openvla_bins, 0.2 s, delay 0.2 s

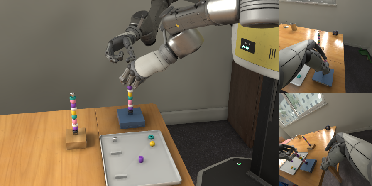R -63 -113 1386, 15 83 -53, -98 8 -16, 15, tips 16 29 122, 18 73 123, 7 47 80, -11 44 71. L -31 -34 1214, -40 52 75, 75 -28 60, 3, tips 17 -37 122, 19 -63 124, 7 -48 68, -11 -46 60. Base. Camera 617, 0 -91 -42

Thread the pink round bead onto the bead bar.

128 128 128 128 128 128 38 128 128 128 128 128 128 128 128 128 128 128 128 128 128 128 128 128 128 13 128 129 128 128 128 128 128 128 128 128 128 128 128 128 128
